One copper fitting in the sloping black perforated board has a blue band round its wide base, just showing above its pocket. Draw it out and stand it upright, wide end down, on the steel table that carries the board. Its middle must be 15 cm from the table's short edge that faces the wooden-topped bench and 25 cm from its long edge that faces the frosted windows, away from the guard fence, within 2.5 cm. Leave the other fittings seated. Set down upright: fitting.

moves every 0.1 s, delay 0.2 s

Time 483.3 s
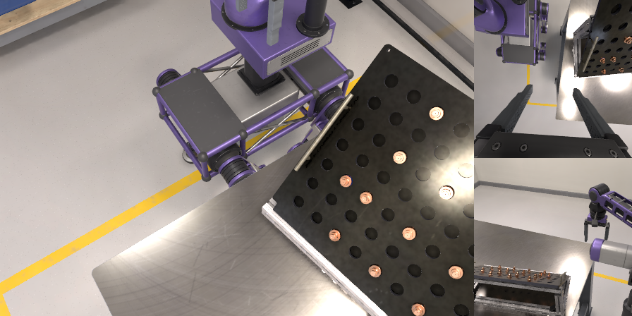C562 R505643390500600500554500416080e501603475

hold
R502502497
R504505493500499499497
R509512486501497498500
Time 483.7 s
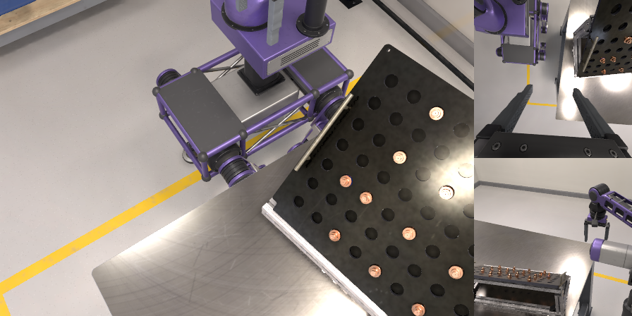C562 R505643390500600500554500416080e501603475

R514519478502496496492
R519525471503494494500
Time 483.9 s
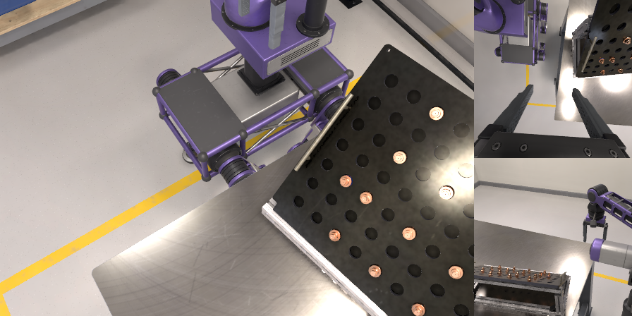C562 R506645387501600500555500417077e501603473

R521528468503492492492
R523529467503491491500
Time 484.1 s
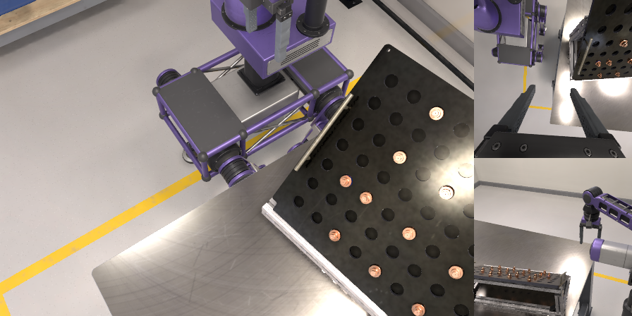C562 R510650382504600502558499419069e498605468

R523529467503491490492
R524530468503490490500
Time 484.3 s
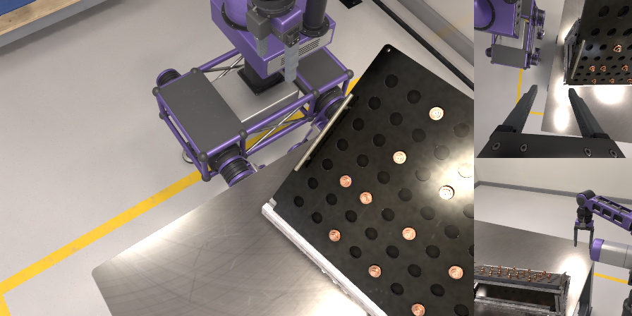C562 R516658373512599506565497424061e494609455

R524531468504489489491
R524531469504489489500
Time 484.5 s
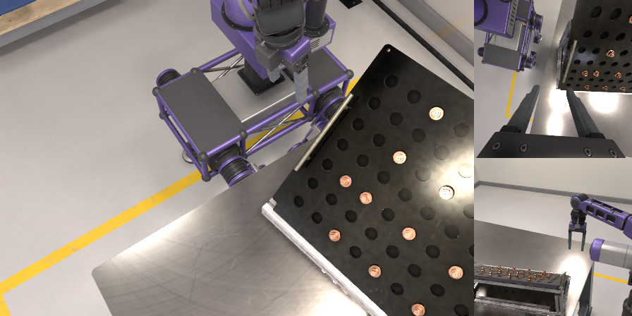C562 R520662368517598509568495427053e493612450

R523531470504490489492
R524532472503490489500
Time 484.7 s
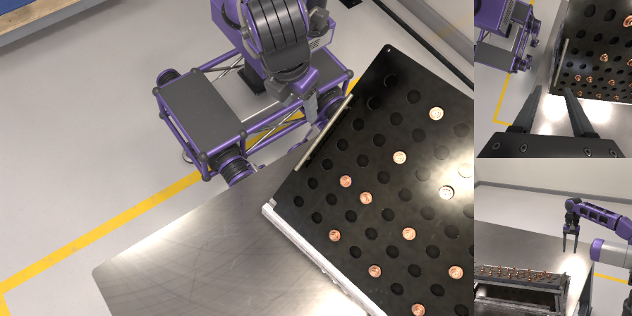C562 R526671359526595515575490434044e492622435

R525533473503490490500
R524533476503491491500
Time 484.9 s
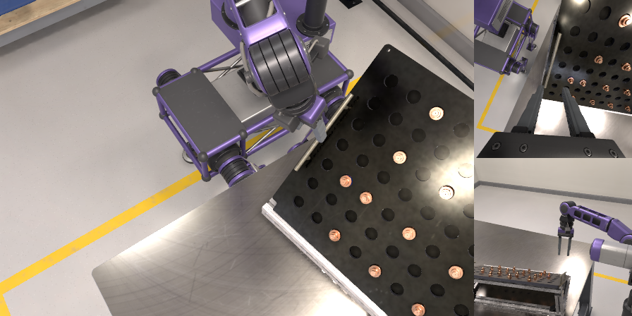C562 R530676355531593519578487438036e492626430

R523533479503493492500
R519530486502495494500
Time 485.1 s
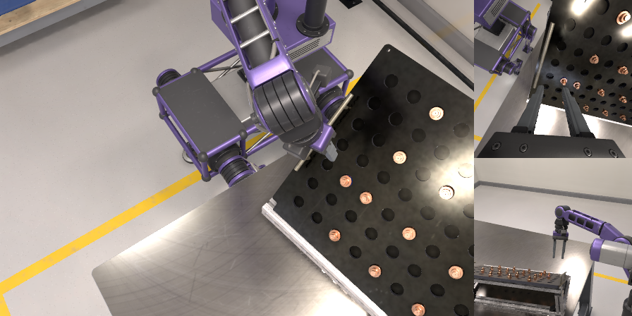C562 R536683349536590524581483444036e494635421

R516526492501496496500
R511518497500497498500
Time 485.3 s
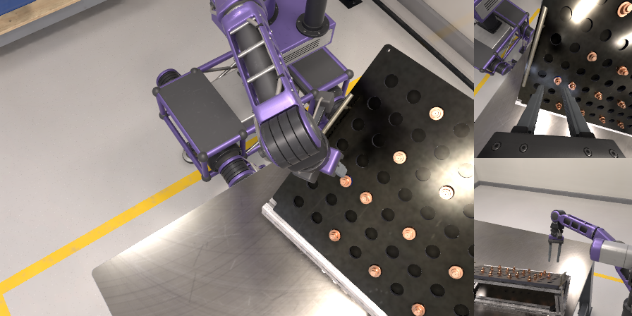C562 R541692344540587529583479448036e498647412

R507513500500499499500
R503506501
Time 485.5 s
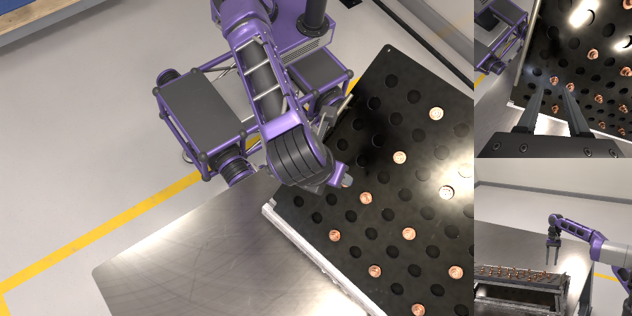C562 R544696343541586530584478450036e500650410

hold
hold
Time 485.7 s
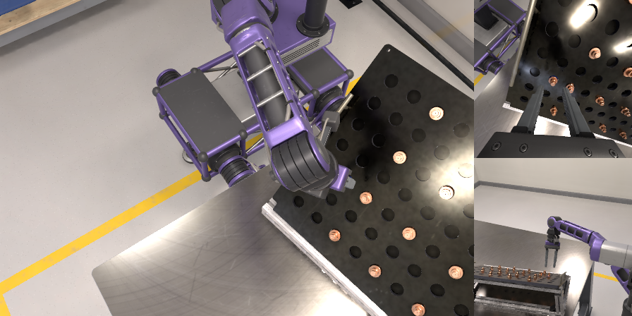C562 R545698344541586530584477450036e499650410

R500500500
hold
R501503501
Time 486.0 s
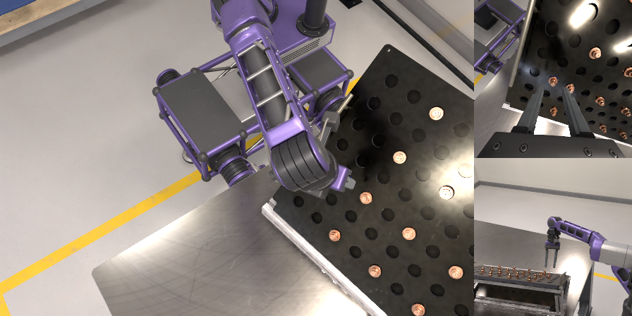C562 R545698344541586530584477450036e499650410

R503506502
R505511504
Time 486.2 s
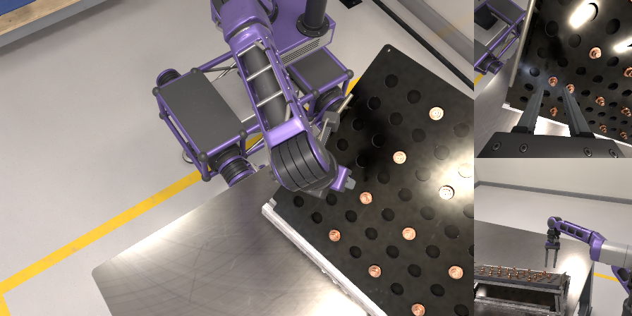C562 R545698344541586530584477450036e499650410

R507516506501500499500
R508516506
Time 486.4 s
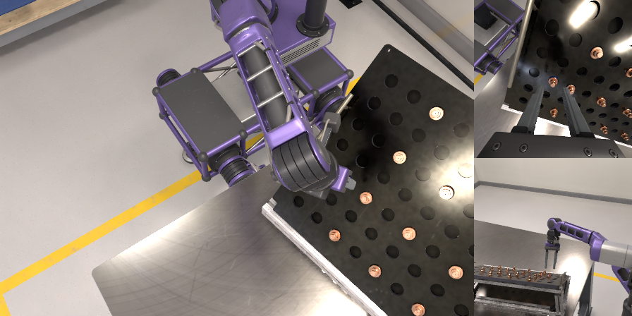C562 R546700344541586530584477450036e499649411

R507514505
R505510503
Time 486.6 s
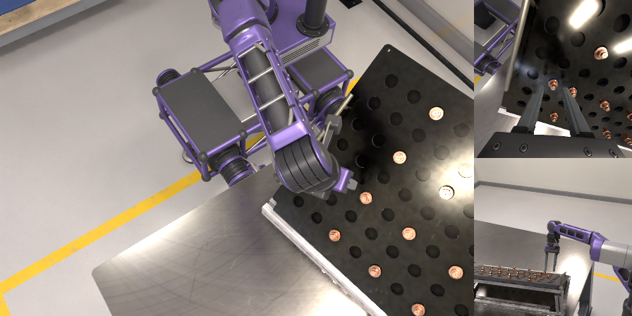C562 R548704346542586530583477450036e497648411

R502506502
R501503501
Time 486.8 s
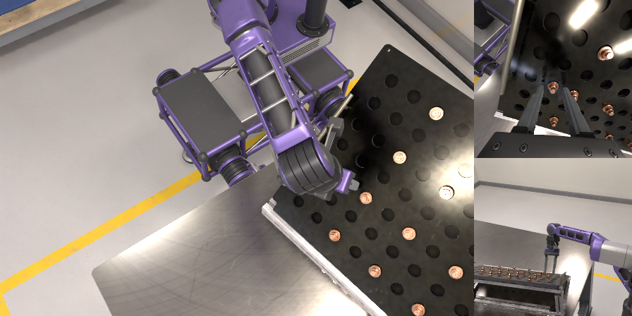C562 R549707347542586530583477450036e497648412

hold
hold
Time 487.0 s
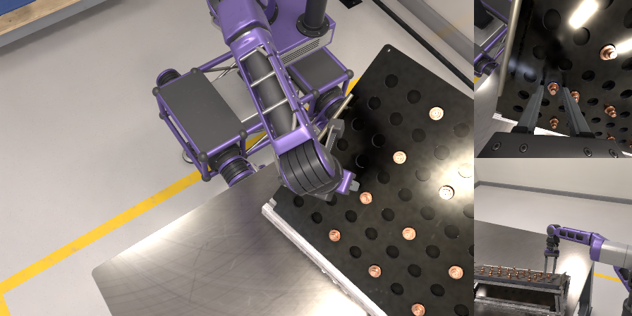C562 R549707347542586530583477450036e497648412

R500500500500500500464
hold
hold
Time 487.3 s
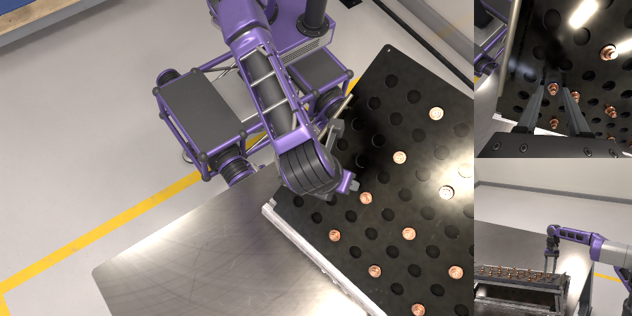C562 R549707347542586530583477450036e497648412

hold
hold
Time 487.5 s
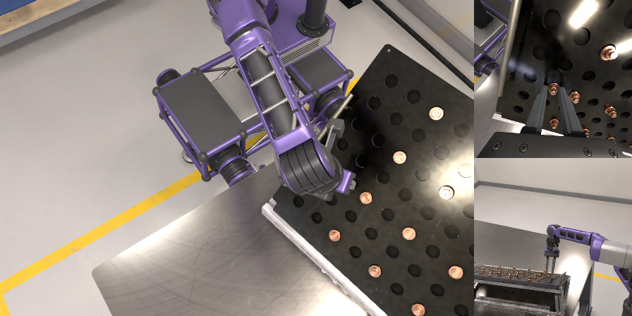C562 R549707347542586530583477450015e497648412

R499499499
R498497498
R496493496
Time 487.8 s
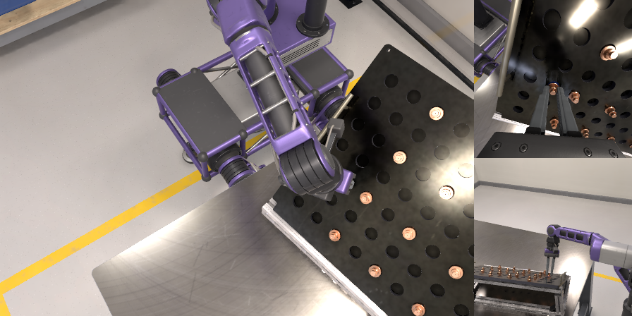C562 R549707347542586530583477450014e497648412

R494490494
R492486493
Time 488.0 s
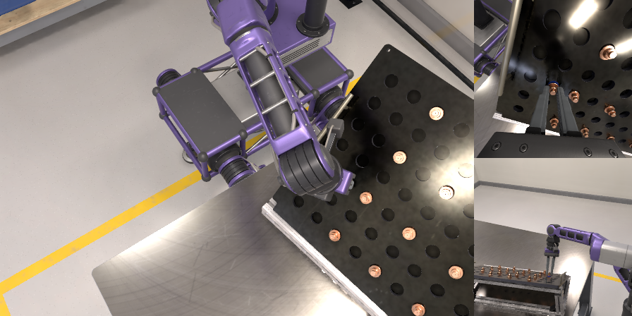C562 R548706347542586530583477450014e497648411

R492484493
R494486495
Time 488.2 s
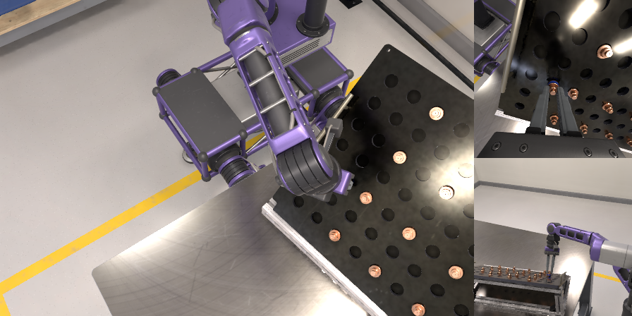C562 R547704345542586530583477450014e498650411

R496491498
R498496499
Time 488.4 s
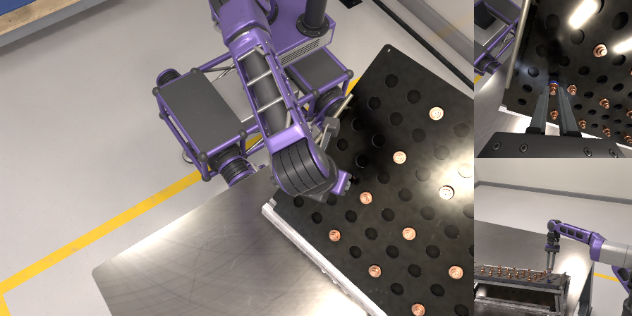C562 R545700344542586530583477450014e499651410

hold
R500500500
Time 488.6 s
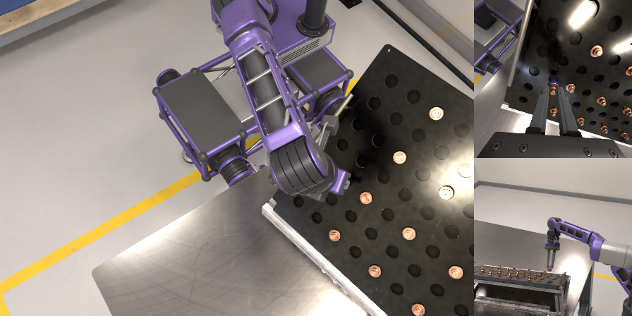C562 R544699343542586530583477450014e499651410

hold
R499499500
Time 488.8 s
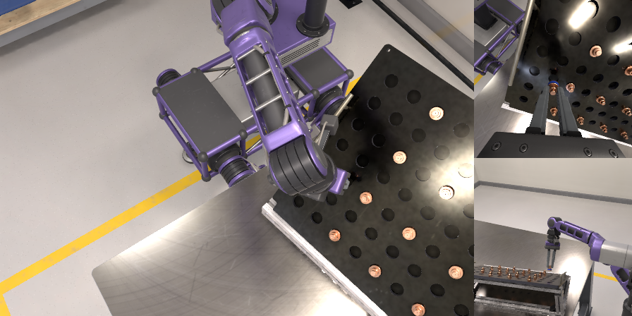C562 R545699343542586530583477450014e500651410

R494500496499500501500
R485501492498500502500
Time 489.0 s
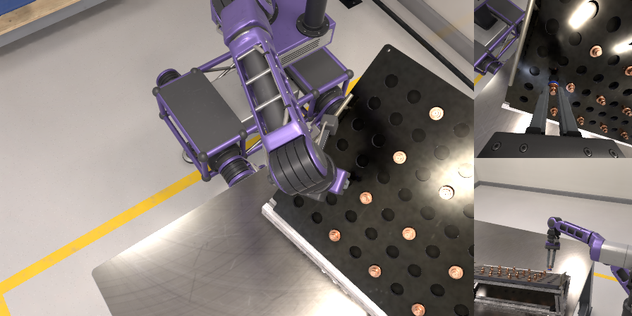C562 R544699343542586530583477450014e499651410

R473503485495500505500
R462506480492500508500
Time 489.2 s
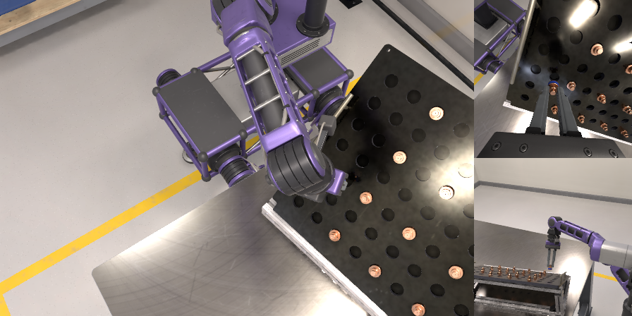C562 R541699342541587529584477450014e500652409

R455510478490500511500
R452513477489500512500
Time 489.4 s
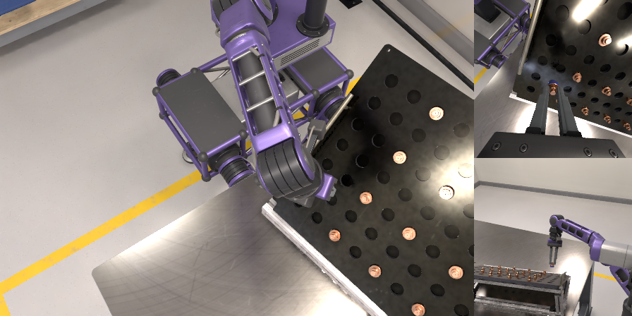C562 R533700337536590524585479451014e499654408

R454515477487500513500
R457518478487500514500e485487509
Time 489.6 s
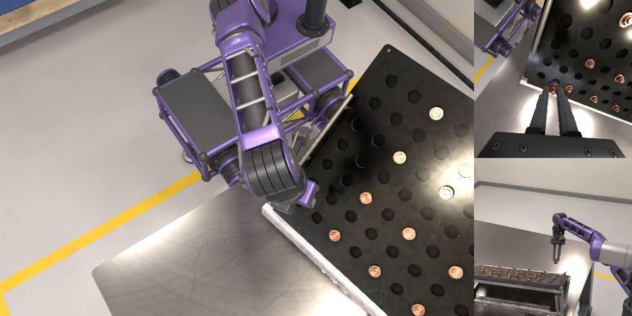C562 R525702334529594518586482452014e498654408

R459520479487500514500
R460524480487500513500
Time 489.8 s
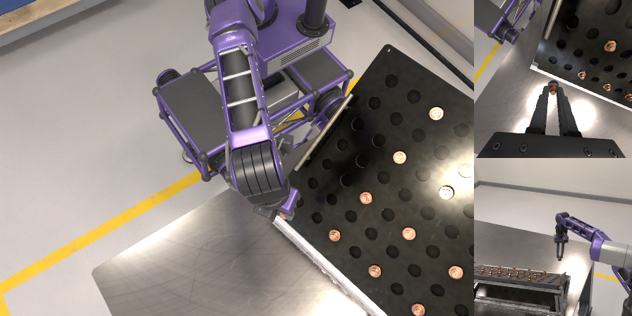C562 R513707328517598507588488454014e494651410

R461529481487500513500
R463535482487500513500
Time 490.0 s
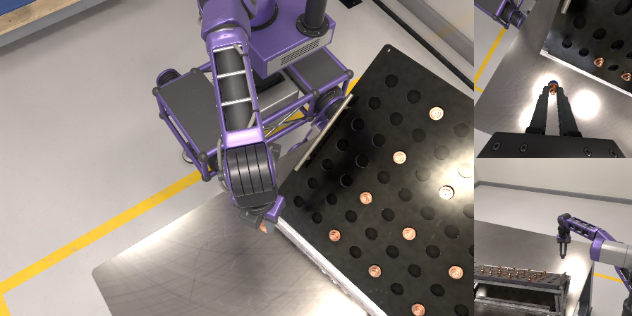C562 R505712323508600498589492455014e491648412

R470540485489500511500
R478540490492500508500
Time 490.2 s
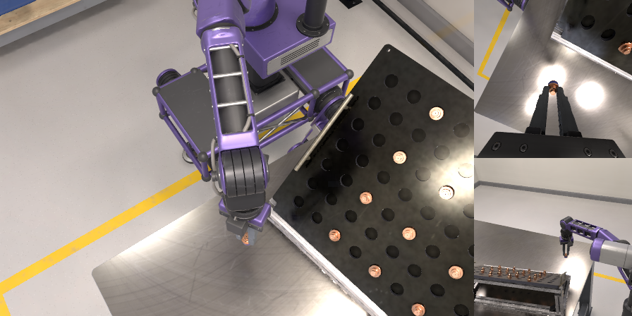C562 R496720319498599489590497456014e489646413

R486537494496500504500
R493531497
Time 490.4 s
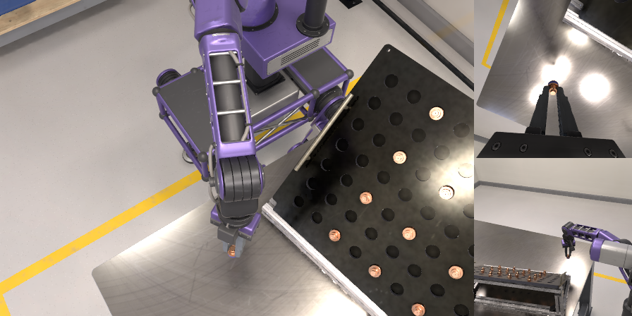C562 R491729317492598482590500456014e488647413

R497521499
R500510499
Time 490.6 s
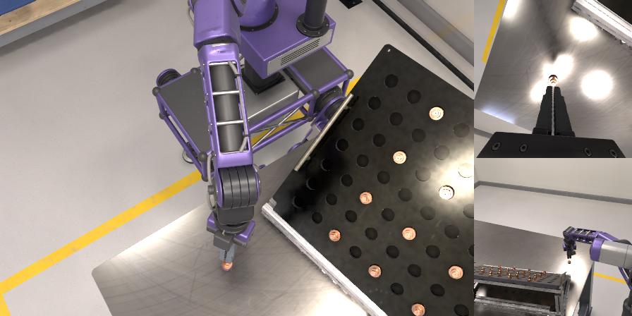C562 R490734316491598482590500456000e488648413

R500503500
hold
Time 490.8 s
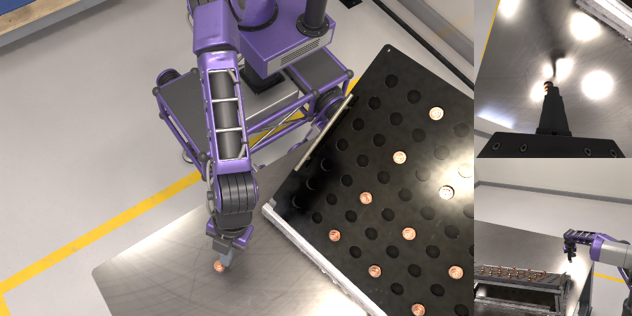C562 R489738316491598481590500456000e488650412

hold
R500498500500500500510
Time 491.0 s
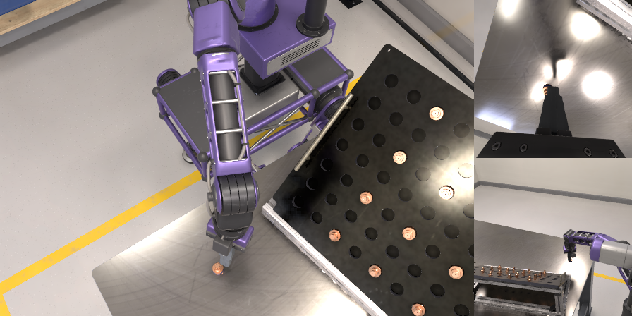C562 R489738316491598481590500456000e488650412

R499495500500500500540
R495492498
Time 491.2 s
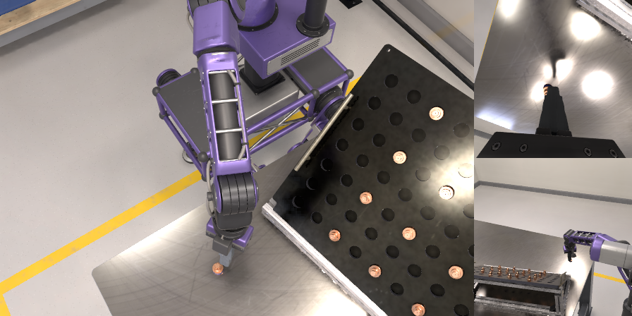C562 R489738316491598481590500456000e488650412

R491492496500500500530
R491496497
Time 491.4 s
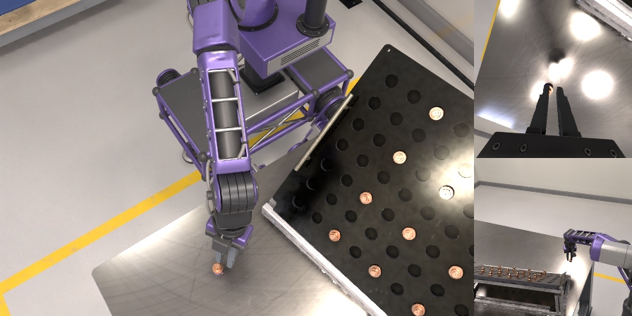C562 R489737316491598481590500456021e488650412

R494499497
R497500498
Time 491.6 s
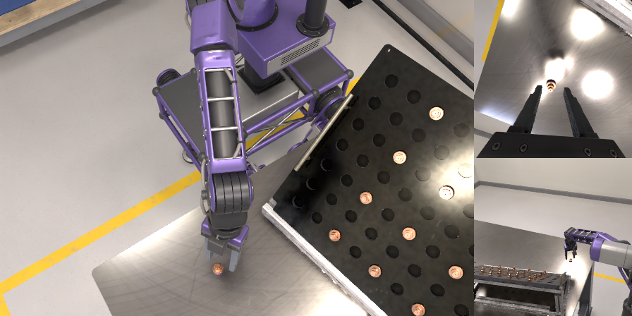C562 R486735315491598481590500456043e487651412

hold
hold
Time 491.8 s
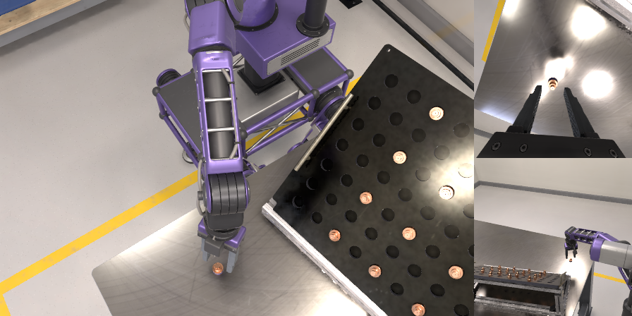C562 R486735314491598481590500456043e487651411

R499504499
R499508498
R499511498
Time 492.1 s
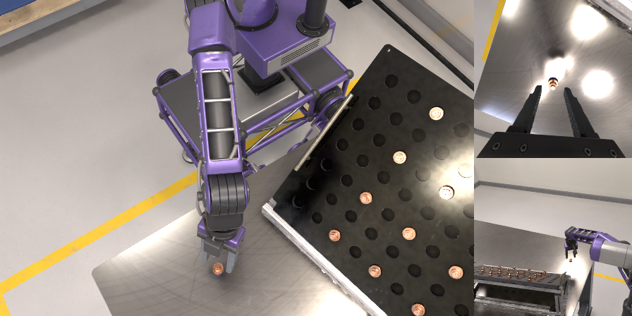C562 R486735314491598481590500456043e487652411

R499512498
R499509498
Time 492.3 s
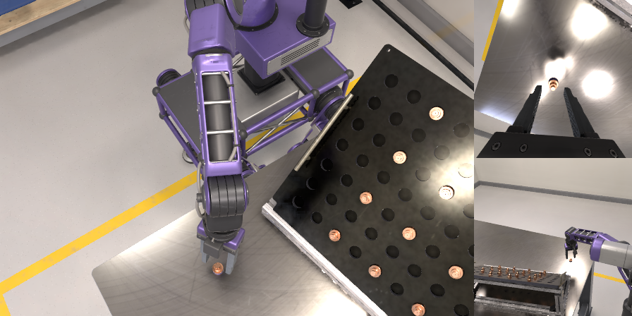C562 R485737314491598481590500456043e487653411

R500505499
hold
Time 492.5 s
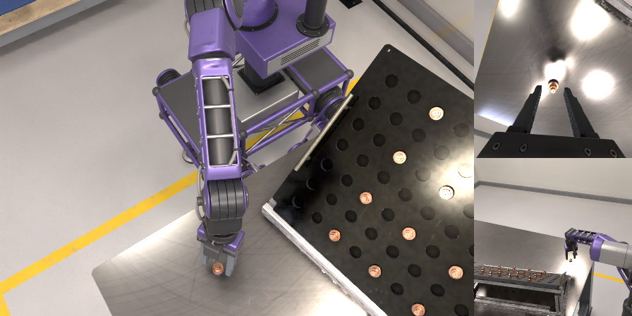C562 R485740314491598482590500456043e486654410

hold
R500500500500500500460
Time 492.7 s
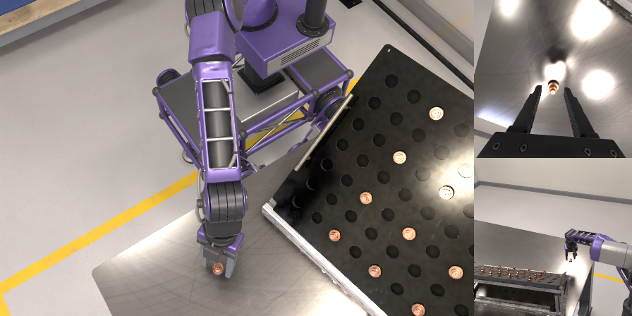C562 R485741313491598481590500456043e487655410

R500500500500500500460
R500500500500500500462
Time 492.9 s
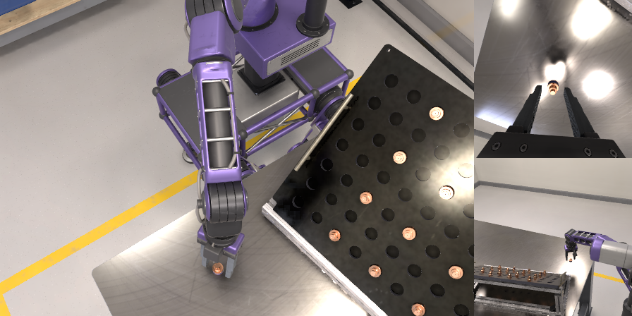C562 R485741313491598481590500456043e487655410

hold
hold
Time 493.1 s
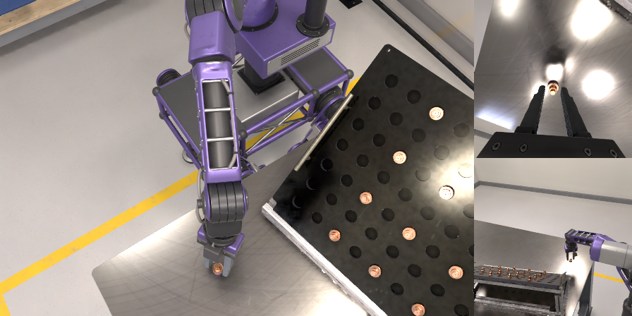C562 R485741313491598481590500456017e487655410

hold
hold
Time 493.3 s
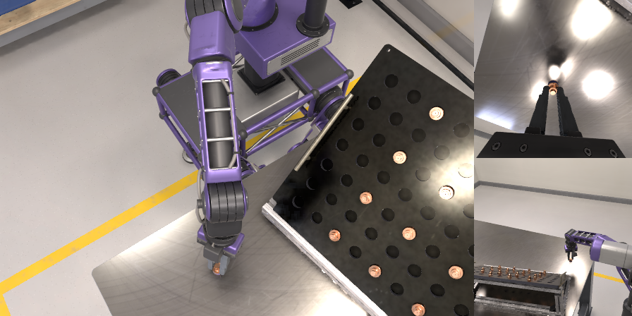C562 R485741313491598481590500456015e487655410

R501498500
R502497501
R506495503
R509496506
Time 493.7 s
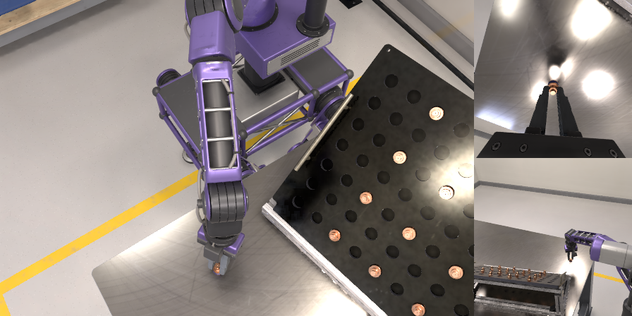C562 R485740314491598481590500456015e487654410

R509497505
R507499503
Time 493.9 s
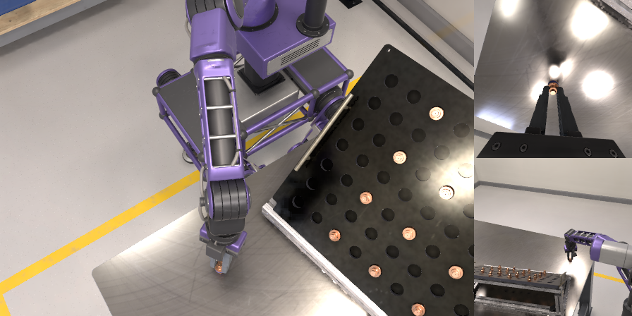C562 R487739315491598481590500456015e487652411

R504499502
R501499501
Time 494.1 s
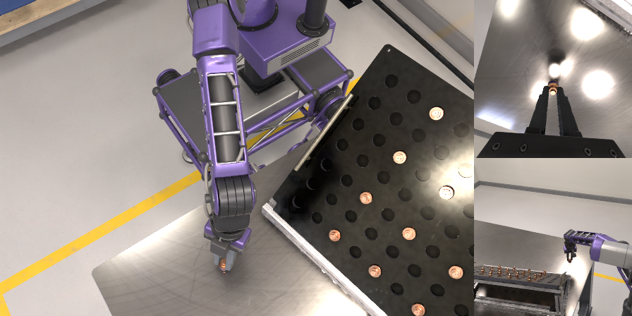C562 R489739315491598481590500456015e488651411

hold
hold
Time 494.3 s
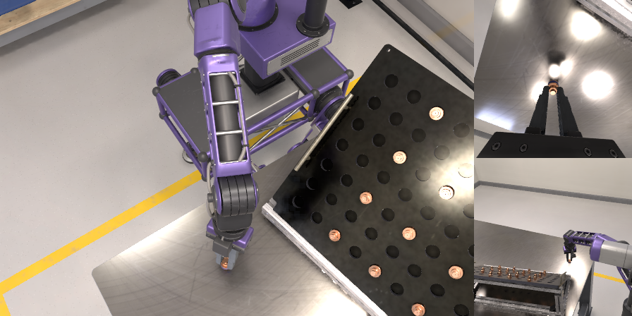C562 R489739316491598481590500456015e488651411

hold
R500501500
R500503500
R500504500
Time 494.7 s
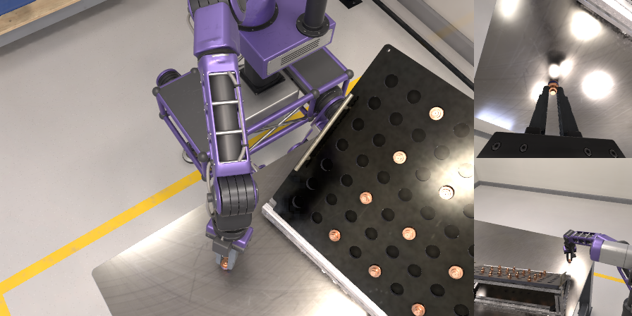C562 R489739316491598481590500456015e488651411

R500504500
R500504500
